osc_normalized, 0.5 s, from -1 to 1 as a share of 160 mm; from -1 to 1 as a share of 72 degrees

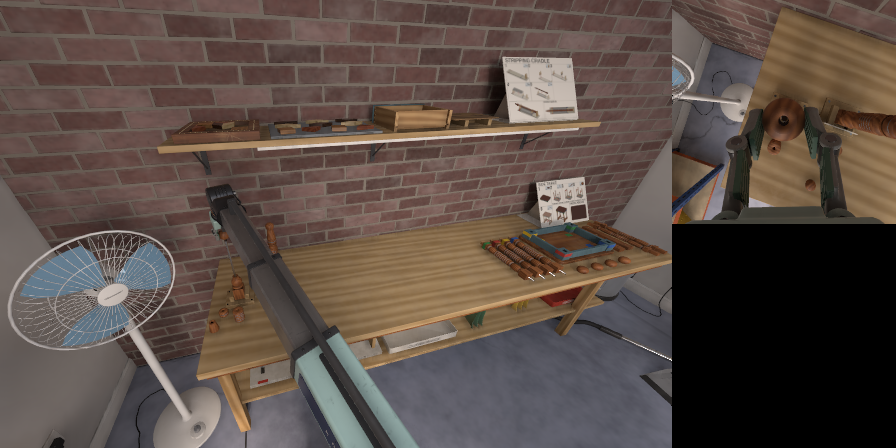R 935 349 351, 46 18 -87, 36 -93 0, 40. Base. Camera 42 147 872, 83 -22 -51, -26 -97 0

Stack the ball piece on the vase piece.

[0.001, 0.000, -0.386, 0.000, 0.000, 0.000, 0.38, 0.000, 0.000, 0.000]
